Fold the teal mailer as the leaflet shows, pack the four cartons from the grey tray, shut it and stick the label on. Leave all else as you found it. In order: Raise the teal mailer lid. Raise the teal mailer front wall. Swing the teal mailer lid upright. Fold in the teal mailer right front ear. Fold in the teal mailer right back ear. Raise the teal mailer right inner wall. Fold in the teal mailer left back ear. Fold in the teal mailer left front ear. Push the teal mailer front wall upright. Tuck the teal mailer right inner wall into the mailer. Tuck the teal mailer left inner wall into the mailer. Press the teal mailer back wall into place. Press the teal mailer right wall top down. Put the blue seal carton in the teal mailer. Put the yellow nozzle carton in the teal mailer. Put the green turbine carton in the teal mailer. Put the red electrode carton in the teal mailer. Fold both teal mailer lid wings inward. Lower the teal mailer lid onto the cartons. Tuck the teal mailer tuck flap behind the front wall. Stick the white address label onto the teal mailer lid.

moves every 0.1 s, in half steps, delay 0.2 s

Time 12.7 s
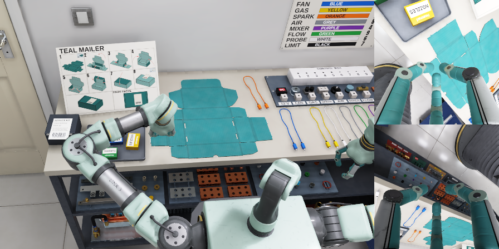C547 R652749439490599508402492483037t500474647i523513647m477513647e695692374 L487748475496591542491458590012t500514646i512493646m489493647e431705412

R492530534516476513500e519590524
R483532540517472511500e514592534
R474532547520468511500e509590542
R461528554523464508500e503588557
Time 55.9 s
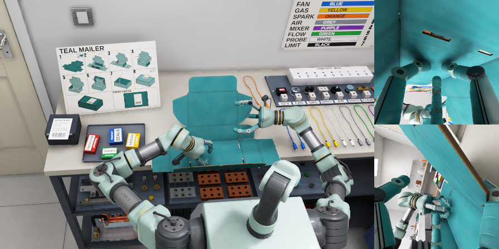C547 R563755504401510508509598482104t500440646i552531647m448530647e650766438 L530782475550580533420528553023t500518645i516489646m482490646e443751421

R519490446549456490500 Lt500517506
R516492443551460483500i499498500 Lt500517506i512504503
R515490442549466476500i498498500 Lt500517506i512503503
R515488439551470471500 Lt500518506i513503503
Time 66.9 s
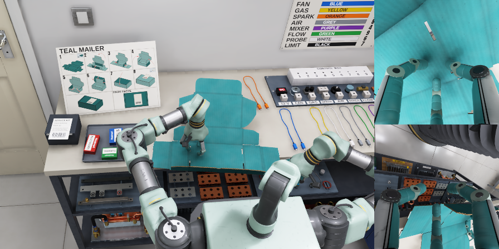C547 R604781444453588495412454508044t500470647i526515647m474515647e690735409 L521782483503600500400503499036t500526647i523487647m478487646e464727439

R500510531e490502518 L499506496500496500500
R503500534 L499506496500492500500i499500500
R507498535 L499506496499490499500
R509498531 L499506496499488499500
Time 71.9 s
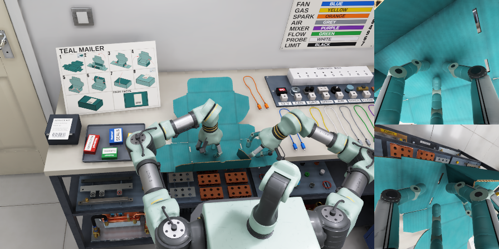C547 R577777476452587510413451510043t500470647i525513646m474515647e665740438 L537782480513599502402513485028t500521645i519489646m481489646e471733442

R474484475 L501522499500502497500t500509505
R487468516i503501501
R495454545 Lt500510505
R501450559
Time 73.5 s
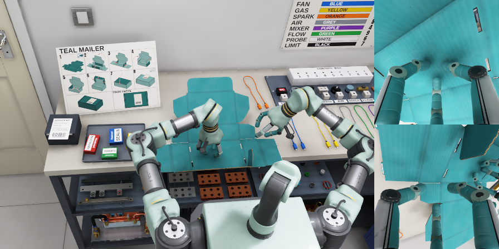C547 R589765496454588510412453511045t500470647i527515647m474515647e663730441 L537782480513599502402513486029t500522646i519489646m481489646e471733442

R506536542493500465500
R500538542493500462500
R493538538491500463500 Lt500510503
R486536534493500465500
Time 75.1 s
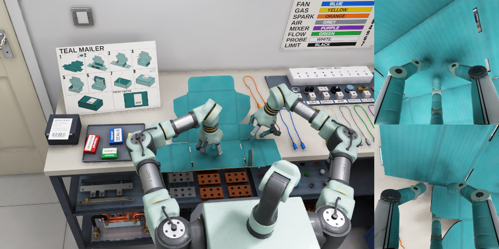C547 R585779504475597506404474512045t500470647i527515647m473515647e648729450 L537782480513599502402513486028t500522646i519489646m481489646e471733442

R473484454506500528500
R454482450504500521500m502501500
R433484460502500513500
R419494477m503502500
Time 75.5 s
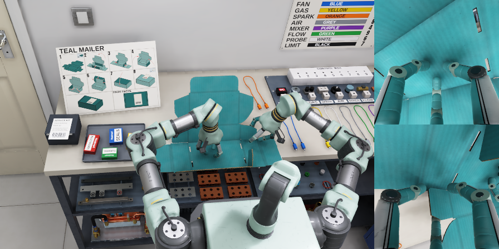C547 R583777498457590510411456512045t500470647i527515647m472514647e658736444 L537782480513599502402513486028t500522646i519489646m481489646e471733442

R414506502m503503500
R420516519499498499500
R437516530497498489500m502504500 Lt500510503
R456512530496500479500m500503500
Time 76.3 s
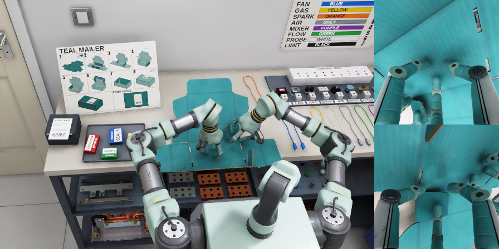C547 R563778498460591508409460512043t500470647i527515647m477516646e642735452 L537782480513599502402513486028t500522646i519489646m481489646e471733442

R533422435506500525500m497500501
R538418428505500530500 Lt500510505
R528440446503500523500m499499500
R514468472m500499500
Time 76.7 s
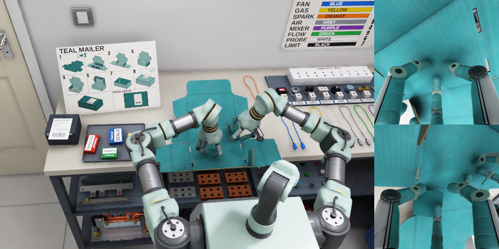C547 R564771494461592509409460512045t500470647i527515647m474517647e644731452 L537782480513599502402513486028t500521645i519489646m481489646e471733442

hold
hold
hold
hold
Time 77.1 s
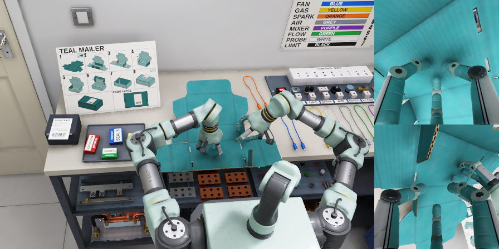C547 R567764487452587511413451511045t500470647i527515647m474516647e653732448 L537782480513599502402513486028t500522646i519489646m481489646e471733442

hold
hold
hold
R499500501
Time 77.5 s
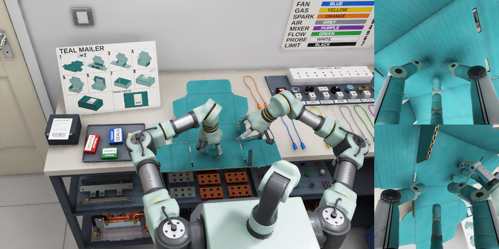C547 R567764487452587510413451511045t500470647i527515647m474516647e653732448 L537782480513599502402513486028t500521646i519489646m481489646e471733442

hold
Lt500511504
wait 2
R531472486504496507500t500492500i506504500m494503500
R562448471510492513500
R594440452516488521500
R610452437520486528500
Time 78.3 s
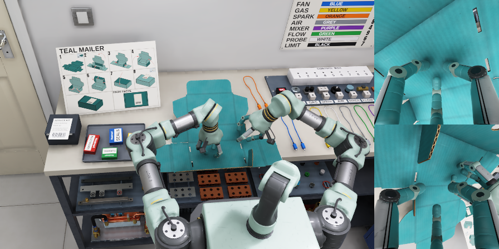C547 R569762486451586511414450510051t500466647i529517647m471517647e654732447 L537782480513599502402513486028t500521646i519489646m481489646e471733442

R620470432520486534500
R624484437519490541500
R628504449516498547500e623518329
R630522462509504551500
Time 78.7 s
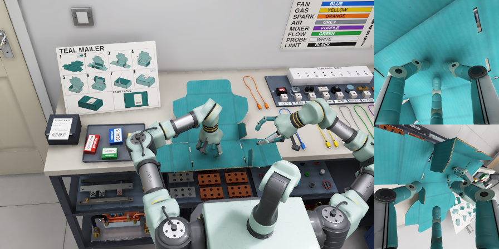C547 R587754476437576516423436497059t500462647i533519647m468519647e674734432 L537782480513599502402513486029t500522646i519489646m481489646e471733442

R624544476506508554500 Lt500510504
R613562488503510554500
R585590499500510548500
R551612505499508541500 Lt500509503
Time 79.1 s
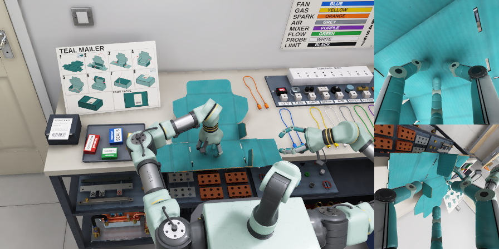C547 R608758470418553521445417493059t500462647i533519647m468519647e693736403 L537782480513599502402513486029t500522646i519489646m481489646e471733442

R500614511497504528500
R461600515497502517500 Lt500509504
R434564511
R425532505500500503500
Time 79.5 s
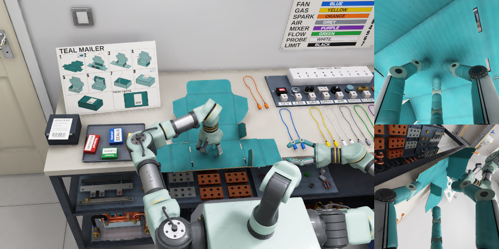C547 R615775471409534524464407496059t500462647i533519647m468519647e696739393 L537782480513599502402513486029t500522645i519489646m481489646e471733442

R425510499
R429498498
R446474500500498497500
R466448506499496496500
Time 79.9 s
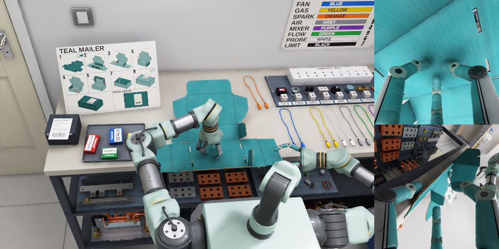C547 R603781472408532524466406496059t500462647i533519647m468519647e692748398 L537782480513599502402513486028t500522646i519489646m481489646e471733442

R480442528497492494500
R483450551496488493500t500501500
R478452562494486492500 Lt500509504
R471446555494482489500
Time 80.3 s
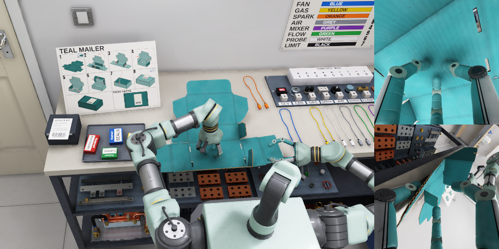C547 R597774474408534521464407496060t500461647i533519647m468519647e690748403 L537782480513599502402513486028t500522646i519489646m481489646e471733442

R461436537494482489500
R451432519494482486500t500503499
R442434505493482485500
R435438498494482483500t500503499
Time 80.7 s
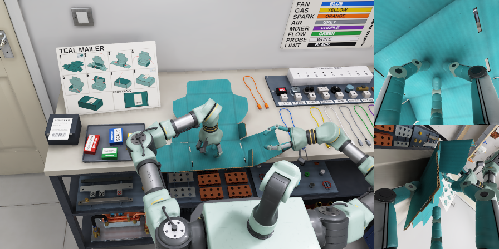C547 R593766482409540511460409495060t500461647i533519647m468519647e684747415 L537782480512599502402513486028t500522646i519489646m481489646e471733442

R429446495493482485500
R422456494493482485500
R418468492491484486500
R415476492493486487500t500503500
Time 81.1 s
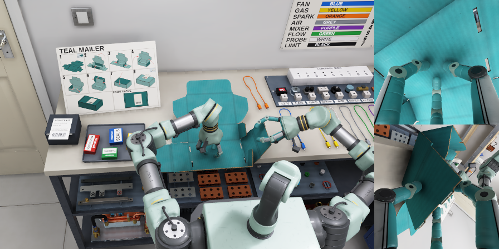C547 R582756482412548499452412494059t500462646i533519647m468519647e677742427 L537782480512599502402513486028t500522646i519489646m481489646e471733442

R418488492496490490500
R422492491499494493500
R443474492500498489500
R467446496503500483500
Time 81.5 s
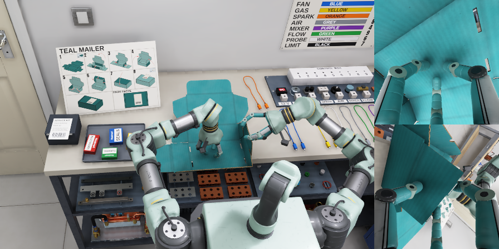C547 R569753481416554491447416494059t500463647i533519647m468519647e667738437 L537782480512599502402513486028t500522646i519489646m481489646e471733442

R487424502503500477500t500501500
R493420504503500472500
R497438506504500462500
R497464506505502452500t500500499
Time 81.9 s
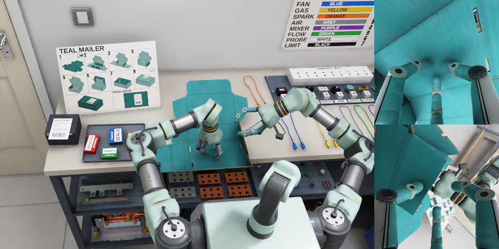C547 R564745480422562491439421493058t500464647i533519647m468519647e661731443 L537782480512599502402513486028t500522646i519489646m481489646e471733442

R499488507505502443500t500499500
R499504507505504441500
R497512509507504439500
R497516509508504441500t500499500
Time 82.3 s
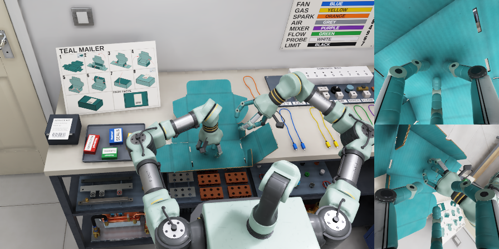C547 R564740481441581493420441491058t500464646i533519647m468519647e654716447 L537782480513599502402513486028t500522646i519489646m481489646e471733442

R500518508508504441500
R500518508507504442500
R500512506505502458500
hold
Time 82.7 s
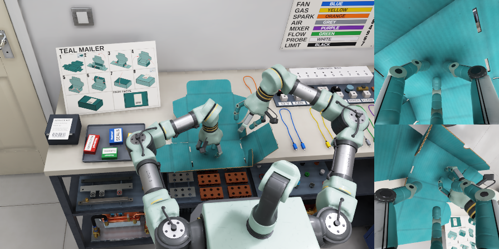C547 R564743483472596497405471492059t500462647i533519647m468519647e642702450 L537782480513599502402513486028t500521646i519489646m481489646e471733442

R500502500501500490500
hold
hold
R500498500
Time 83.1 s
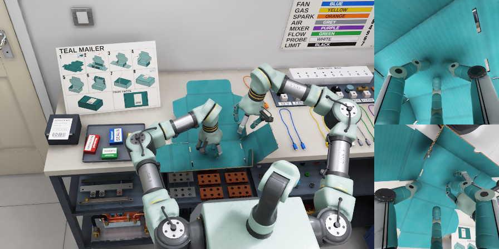C547 R565745483486599499401486492059t500462646i533519647m468519647e634696451 L537782480513599502402513486028t500521646i519489646m481489646e471733442

R496512499t500507500i493496500m507496500 L491502497t500519504i507496500m493496500
R487540499t500512500i489493500m511494500 L476460493t500520504
R476578496t500512500i489493500m511494500 L452420489500498497500t500521503
R462610493t500503499i495497498m505497498 L423392484501496496500
R456620488t500513495i482490492m518490492 L395400481504492490500t500495498
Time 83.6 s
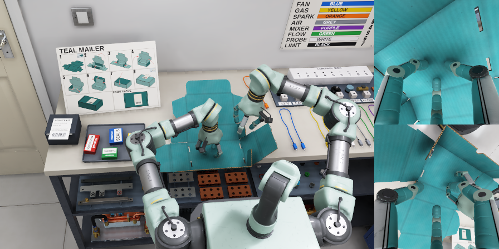C547 R564747484486599498401486492048t500468647i528516647m473516647e633697451 L536781480513599502402513486041t500531648i524486646m476487646e470732442

R456606488t500502500i496498499m503498499 L366434488507488482500t500490498
R460586492t500514495i483490492m516490492 L344470496510482476500t500490498
R463570495t500496503i506503504m494503504 L333490502511478472500
R466564495t500504499i495497499m505497499 L335500506511476472500
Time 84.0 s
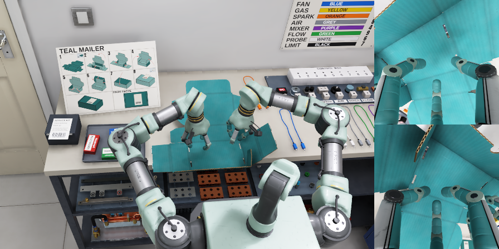C547 R558766483487599498401486492018t500480644i514508643m487508643e630709455 L521766478518598504403518482048t500536648i526485646m474485646e455724435

R469560495t500494503i510506505m490506505 L342504510510478473500
R474550495 L373508515505482480500
R486534494t500496502 L425514525500488494500
R496520499m497502501 L473520533494494509500
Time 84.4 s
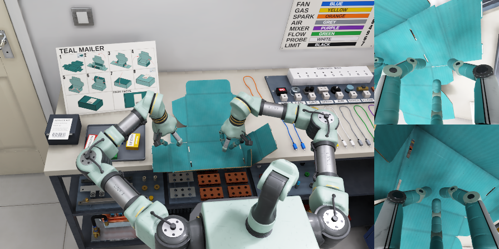C547 R552777482487599498401487492016t500481645i513507644m487507644e625716457 L494765480532594513411535472045t500531647i526485646m474485646e434731418

R501510499 L503524537492498517500
R504508499 L512526537492500520500
R503506497 L512526537492500520500
R500508497 L510526535492500520500
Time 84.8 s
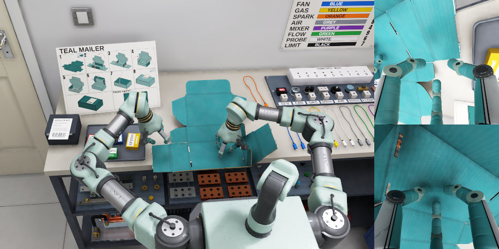C547 R550782482487599498401486492029t500478646i520511647m481511646e623719458 L485769485532594513412535467045t500531647i526485646m474485646e433731417

R500510497t500498501 L512526537492500520500
R500514497 L512526537490500521500
R500516497 L512526537490500521500
R500518497 L510526538492500520500
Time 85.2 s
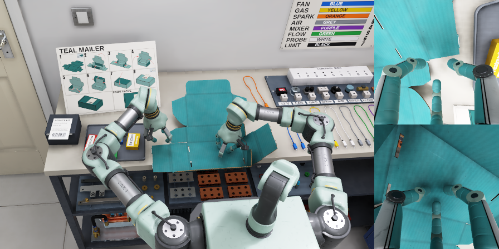C547 R550782482487599499401487492029t500478646i520511647m481511646e623720458 L486773491521597508409523466045t500531647i526485646m474485646e441729425

R500520497t500496502 L510526538492500520500
R497520497 L516522532493500516500
R497520497t500495503 L530514524
Rt500494504 L541508512
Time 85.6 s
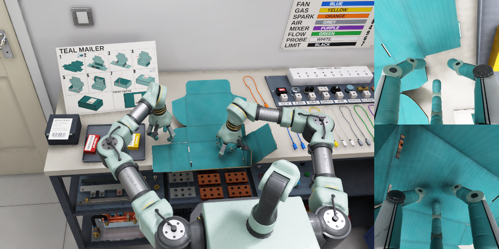C547 R550783482487599499401487492027t500480645i520511647m481511646e623720458 L487778497510599503407510465045t500531647i526485646m474485646e451727432

Rt500493504 L548504508500500503500
L544500493504500493500
Rt500492504 L534492466514500477500
Rt500491505 L523484439524500459500
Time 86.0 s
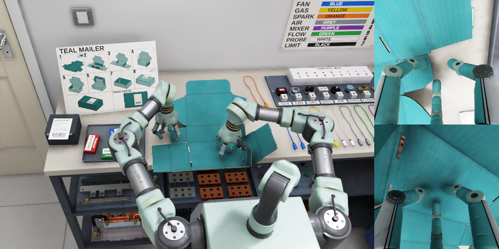C547 R550783482488599499401488492027t500480645i520511647m481511646e623720458 L493780500506600501407506465045t500531647i526485646m474485646e459726437

L519480426529500445500
Rt500490505 L528476426528500443500
Rt500490505 L545476437521500453500m502499500
Rt500490504 L563478456514500469500m503499500
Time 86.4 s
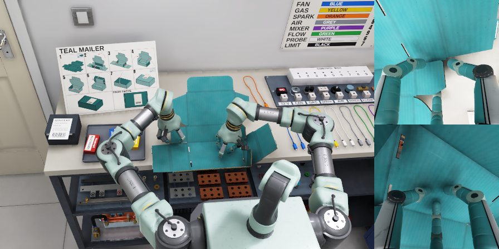C547 R550783482488599499401488492028t500480646i520511647m481511646e623720458 L499779493524597511409526467046t500531647i526485646m472485647e447734429

L580486481
L585496505
L582508530497502503500m503497500
Rt500490504 L573518546490502516500m502495501
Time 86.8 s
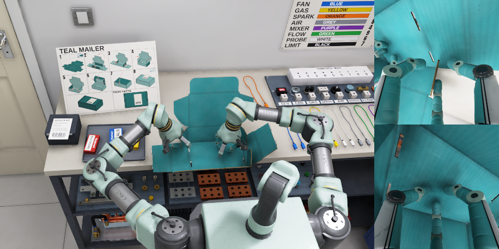C547 R550782482488599499401488492029t500478646i520511647m481511646e622719458 L508775485543588521418548470045t500531647i526485646m473487646e440744421

L559518557482500536500m501494501
L537496534483500537500
L513456482496500513500
Rt500489504 L484428428508500486500m498498501
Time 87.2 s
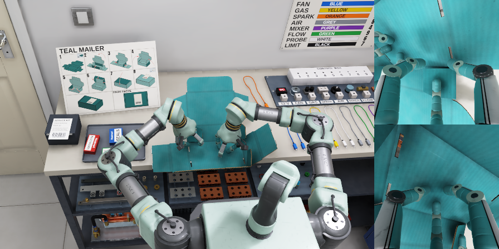C547 R550782482488599499401488492029t500478646i520511647m481511646e622719458 L520777491537591517414541468044t500531647i527485646m476486646e452741431

L457420396515500470500
Rt500487504 L430434389512500470500m498501500
L404460395508500480500m499502499
Rt500488504 L392482399
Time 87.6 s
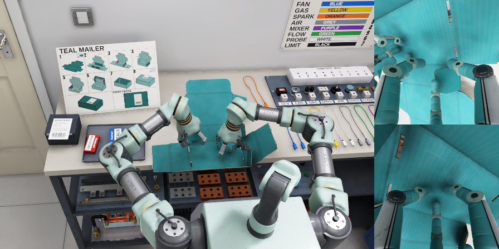C547 R550782482488599499401488492028t500479646i520511647m481511646e622719458 L520769484537591518414541469045t500531647i527485646m475483647e448737429

L390498395
L414510388
Rt500489504 L455526377
L495546391
